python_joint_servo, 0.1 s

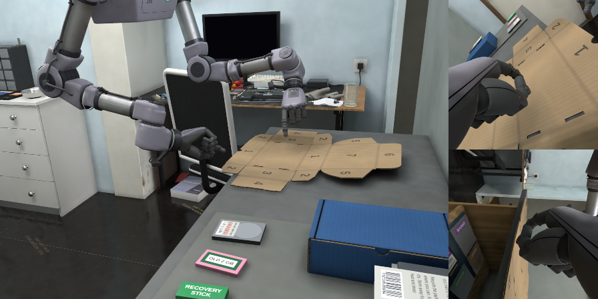R joints -38 2 116 75 -44 -146, 289 -121 864, 82 11 -56, -1 98 18, 0, tips 33 78 94, 26 110 121, 5 40 64, -11 37 58, -27 36 55. L joints 12 -8 91 35 -91 -83, 473 90 896, 13 -11 -99, -6 99 -12, 0, tips 33 -78 94, 26 -110 121, 5 -40 64, -11 -38 59, -27 -36 54. Torso joints 666. Base. Camera 677 -1158 1297, -31 88 -34, 95 32 -5
right.servo_j([-0.655, 0.030, 2.019, 1.316, -0.774, -2.554])
right.gripper.move(0.000)
right.move_thumb(0.033, 0.078, 0.094)
right.move_index(0.026, 0.110, 0.121)
right.move_middle(0.005, 0.040, 0.064)
right.move_ring(-0.011, 0.037, 0.058)
right.move_little(-0.027, 0.036, 0.055)
left.servo_j([0.204, -0.144, 1.589, 0.608, -1.591, -1.448])
left.gripper.move(0.000)
left.move_thumb(0.033, -0.078, 0.094)
left.move_index(0.026, -0.110, 0.121)
left.move_middle(0.005, -0.040, 0.064)
left.move_ring(-0.011, -0.038, 0.059)
left.move_little(-0.027, -0.036, 0.054)
torso.move(0.666)
base.move(0.000, 0.000, 0.000)

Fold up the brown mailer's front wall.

right.servo_j([-0.652, 0.009, 1.911, 1.482, -0.713, -2.755])
right.move_thumb(0.032, 0.078, 0.094)
right.move_index(0.027, 0.110, 0.121)
right.move_middle(0.005, 0.041, 0.064)
left.servo_j([0.211, -0.157, 1.457, 0.589, -1.481, -1.586])
left.move_thumb(0.033, -0.078, 0.095)
